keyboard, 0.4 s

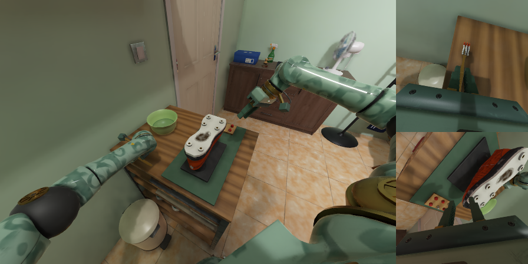R 189 321 452, -49 86 9, -75 -37 -54, 32. L -317 537 411, -53 79 31, 50 0 86, 11. Base. Head -26 43. Camera 553, 0 68 74, 100 0 0

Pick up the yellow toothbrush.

R> a46 r57 s21 i20 q23 l5 L> d3 r69 s6 l1 x11
